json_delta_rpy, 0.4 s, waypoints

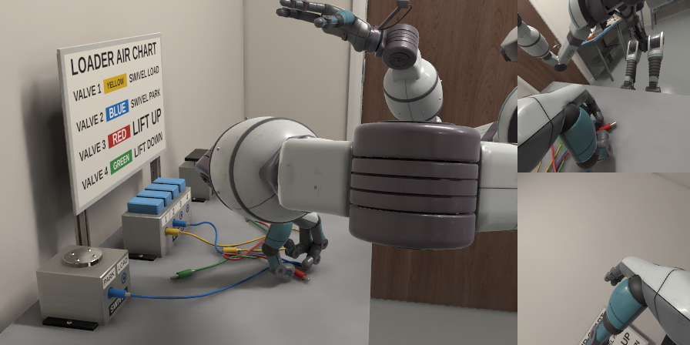R 653 -286 450, 71 70 13, 66 -71 23, 119, tips 21 -14 152, 30 130 154, 6 130 155. L 601 129 9, -8 4 -100, 65 76 -2, 9, tips 24 -38 133, 26 -79 136, 8 -54 93. Camera 485 1062 488, 19 -94 -30, -98 -20 0

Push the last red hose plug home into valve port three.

{"right": {"position": {"x": -0.4, "y": 0.1, "z": 0.1}}, "left": {"position": {"x": 0.2, "y": 0.0, "z": -13.0}, "rotation": {"roll": 0.0, "pitch": -0.1, "yaw": 0.0}, "thumb": {"thumb_x": 0.1, "thumb_y": 0.1, "thumb_z": -0.1}, "index": {"index_x": -0.3, "index_y": -0.1, "index_z": 0.0}, "middle": {"middle_x": -0.3, "middle_y": -0.5, "middle_z": -0.5}}}
